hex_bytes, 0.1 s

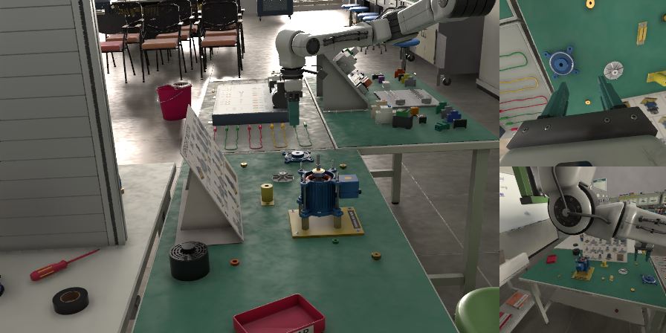R 108 480 1645, 0 100 -1, 1 -1 -100, 56. Base. Camera 1369, -2 36 93, 100 5 0

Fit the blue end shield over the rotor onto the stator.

82875890581180D80067F800800800
